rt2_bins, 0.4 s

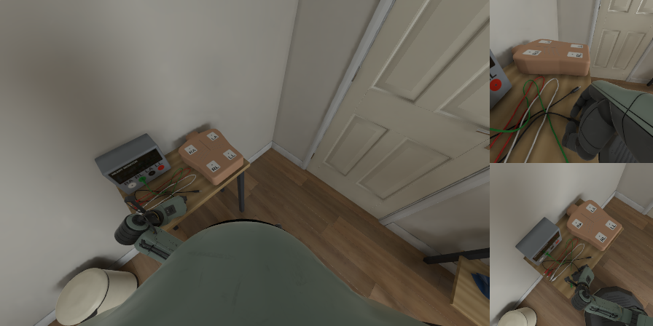R 406 319 28, 34 36 -87, 52 -84 -14, 4, tips 22 40 128, 24 73 131, 7 52 89, -13 48 79. Base. Camera 104 -2 749, 60 -2 -80, -3 -100 0

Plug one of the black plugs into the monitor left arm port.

0 128 128 135 128 127 141 246 128 128 128 128 128 128 128 128 128 128 128 128 128 128 128
